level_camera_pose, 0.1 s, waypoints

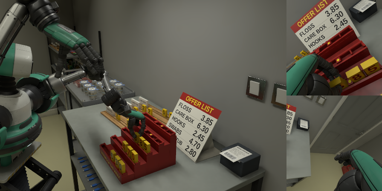R -174 161 621, 0 100 0, 99 0 -11, 96, tips 15 -12 123, 21 106 124, 4 106 125, -13 107 122, -28 104 102. L -33 523 944, 2 100 -2, -85 1 -53, 11, tips 15 -31 124, 24 -56 126, 6 -57 125, -10 -43 55, -22 -42 51. Base. Camera 660, 0 34 94, 100 1 0
R456540405500600500599500489096t500500500i500500500m500500500r500500500l500500500 L492631486502600498415501447011t500500500i500500500m500500500r500500500l500500500 B500500500

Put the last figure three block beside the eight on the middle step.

L492631486502600499415501447016t500502500i500497500m500496500r500501501
